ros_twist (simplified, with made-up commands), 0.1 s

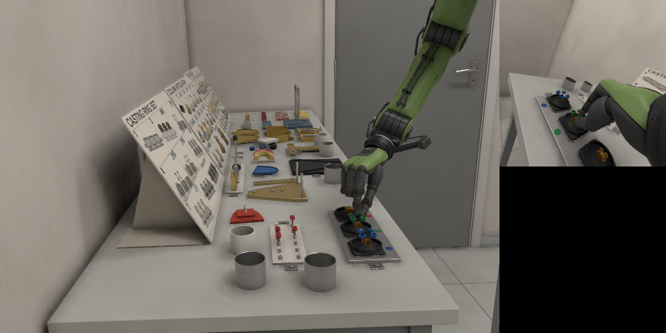R 270 -285 52, 38 16 -91, 92 -3 39, 0, tips 15 37 125, 16 57 126, 7 44 65, -10 42 59. Base. Camera 985 229 406, -61 -74 -28, -76 65 -4

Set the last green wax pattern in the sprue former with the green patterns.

twist: {linear: {x: 0.002, y: 0.002, z: -0.008}, angular: {x: -0.02, y: 0.03, z: -0.04}}
gripper: {position: 0.000}
thumb: {thumb_x: 0.000, thumb_y: 0.000, thumb_z: 0.000}
index: {index_x: 0.000, index_y: 0.000, index_z: 0.000}
middle: {middle_x: 0.000, middle_y: 0.000, middle_z: 0.000}
ring: {ring_x: 0.000, ring_y: 0.000, ring_z: 0.000}
cmd_vel: {linear: {x: 0.000, y: 0.000}, angular: {z: 0.00}}
